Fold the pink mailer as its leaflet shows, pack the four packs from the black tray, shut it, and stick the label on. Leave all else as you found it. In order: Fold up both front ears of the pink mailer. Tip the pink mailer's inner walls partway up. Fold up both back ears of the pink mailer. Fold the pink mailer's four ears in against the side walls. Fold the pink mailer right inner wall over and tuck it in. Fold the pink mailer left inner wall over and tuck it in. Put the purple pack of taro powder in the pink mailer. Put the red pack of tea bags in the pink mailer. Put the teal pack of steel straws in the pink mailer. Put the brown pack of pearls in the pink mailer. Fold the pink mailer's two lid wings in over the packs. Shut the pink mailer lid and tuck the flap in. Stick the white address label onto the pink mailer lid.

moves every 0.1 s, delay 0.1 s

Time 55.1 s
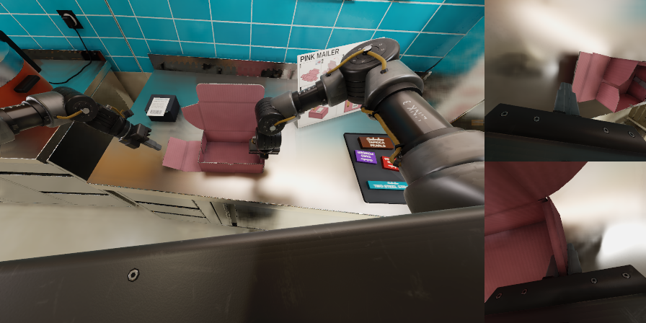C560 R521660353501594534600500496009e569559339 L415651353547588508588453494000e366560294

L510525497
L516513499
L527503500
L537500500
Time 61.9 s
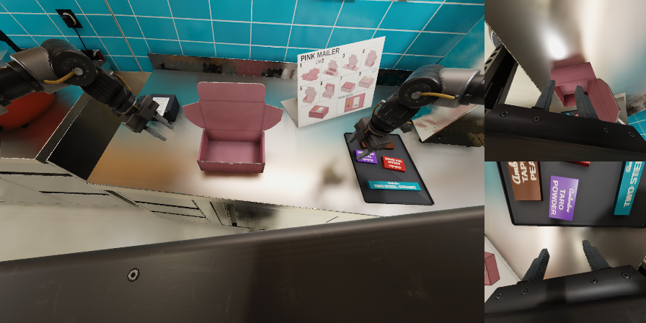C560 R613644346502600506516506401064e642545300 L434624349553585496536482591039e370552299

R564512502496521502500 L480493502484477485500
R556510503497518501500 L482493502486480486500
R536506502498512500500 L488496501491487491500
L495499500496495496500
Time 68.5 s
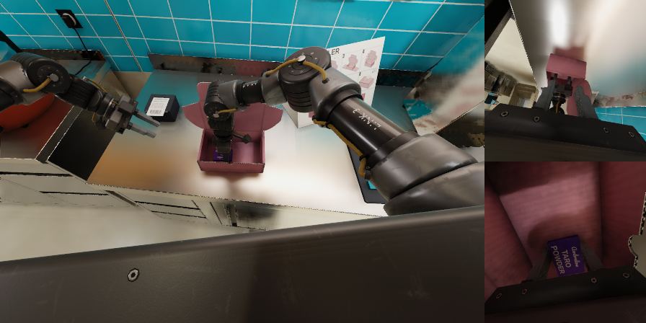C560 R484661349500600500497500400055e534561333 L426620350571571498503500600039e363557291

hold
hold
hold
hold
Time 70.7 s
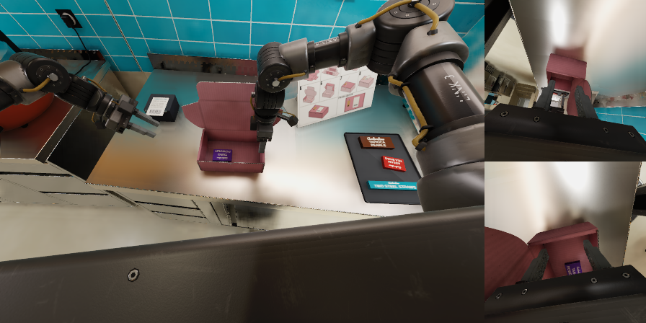C560 R521635347499600500497500400068e576540338 L426620350571571498503500600039e363557291

R573501495
R573503496500501500500
R573505496500502500500e560501471
R571507495500503500500e558502467
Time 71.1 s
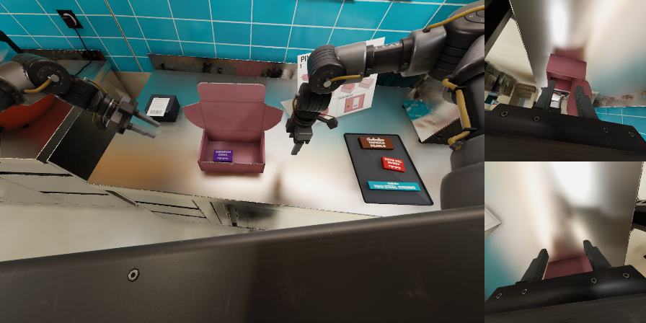C560 R551636346500600500496500400068e604540331 L426621350571570498503500600039e363558291

R570508495499504499503e554503465
R571508495500504499500e550505462
R572509495500504499500e546505460
R572509495500503500500e541505459
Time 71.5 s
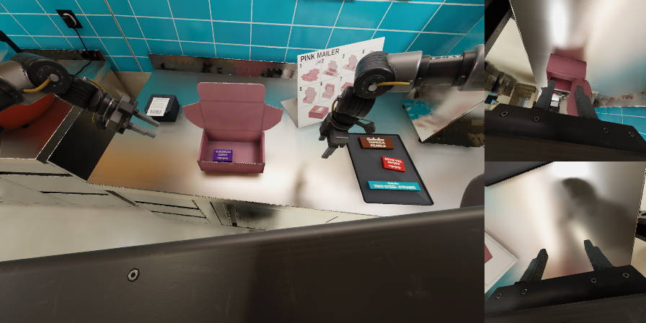C560 R580639344500600500491500400071e626541316 L426620350571570498503500600039e363557291

R572509495500503500500
R571508495500504500500
R572509495500504499500
R571509496500504499500
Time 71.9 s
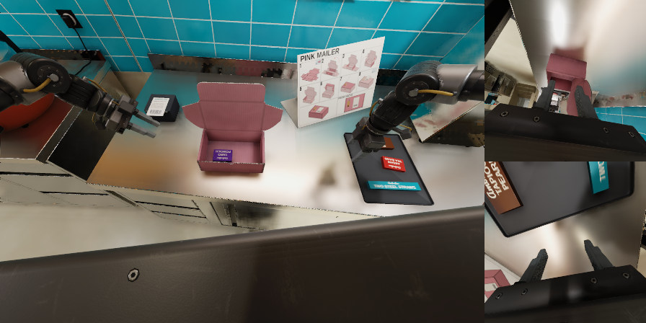C560 R609642342499600500487500401071e642544300 L426620350571571498503500600039e363557291

R571508495500503499503
R572508495500503499500
R570508496500503500500
R564508497501504500500
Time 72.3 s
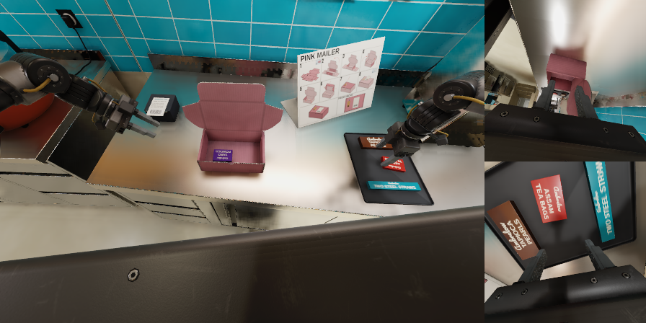C560 R638646340500600499482499402074e649547288 L426620350571571498503500600039e363557291

R554506497501503499500
R533504498
R512501500
hold
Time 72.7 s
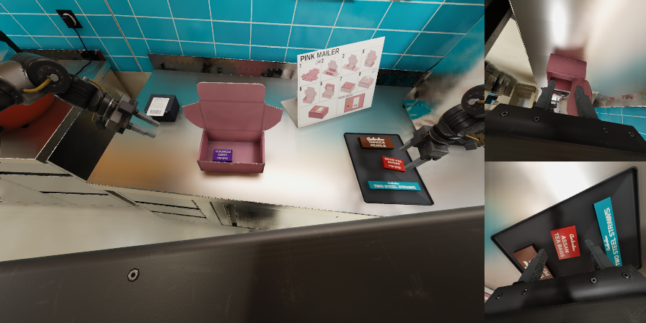C560 R660649339499600500478500402074e650549286 L426620350571571498503500600039e363557291

hold
hold
hold
hold
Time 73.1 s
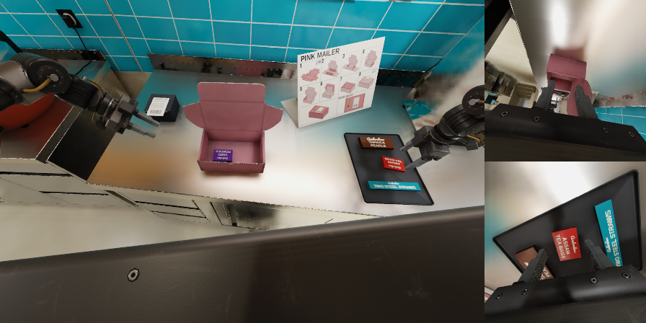C560 R660648339500600500479500402074e650549286 L426620350571571498503500600039e363557291

R499500500
hold
hold
hold
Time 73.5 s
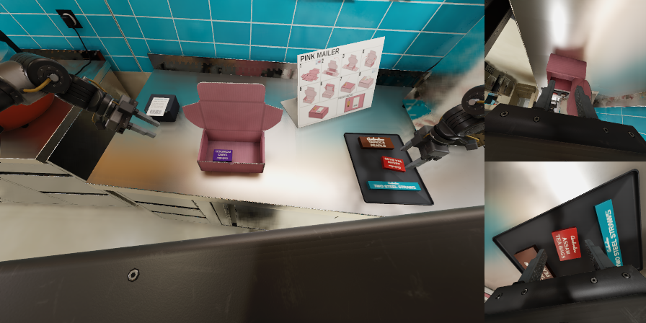C560 R660649339500600500479500402074e650549286 L426620350571571498503500600039e363557291

R493513501
R486525503500499500500
R488531503
R494528502
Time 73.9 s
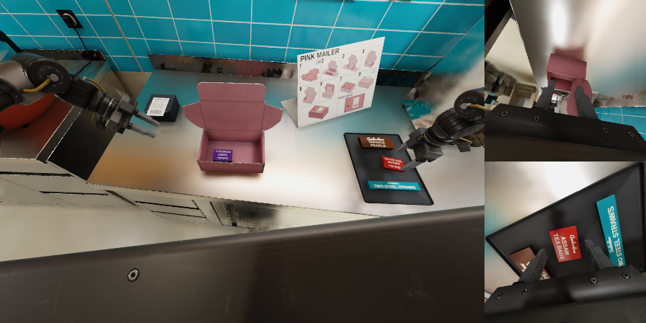C560 R657653340500600500479500402074e649551288 L426620350571571498503500600039e363557291

R499518500
hold
hold
R500499500500500500473
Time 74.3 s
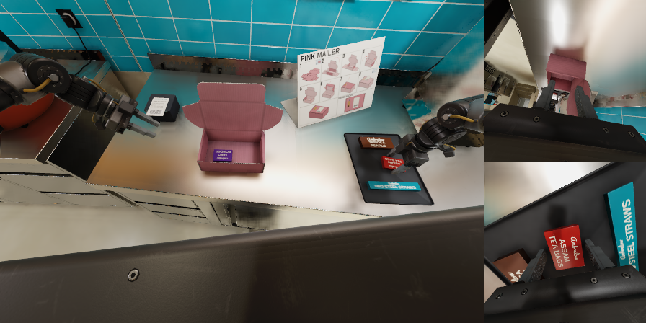C560 R656661340500600500479500402074e647555291 L426620350571571498503500600039e363557291

hold
hold
hold
hold
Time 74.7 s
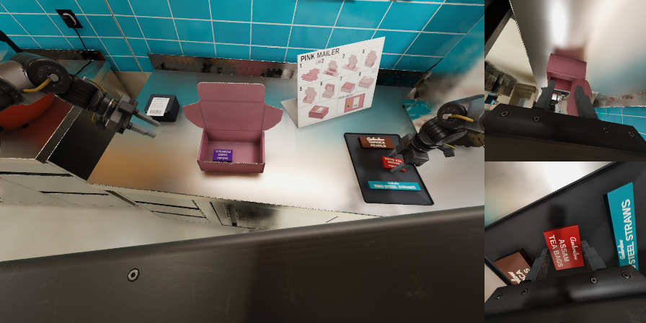C560 R656661340500600500479500402055e647555291 L426620350571571498503500600039e363557291

hold
hold
R500500500500500500490
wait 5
R498479500
R495460500
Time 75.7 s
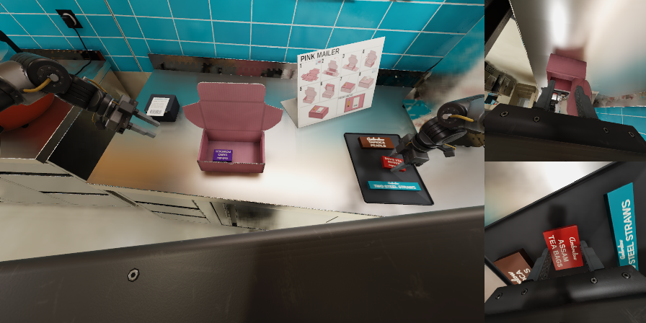C560 R656661340500600500479500402054e647555291 L426620350571571498503500600039e363557291

R489460500500499500500
R479474499
R460484502499498500500
R443489504499497500500
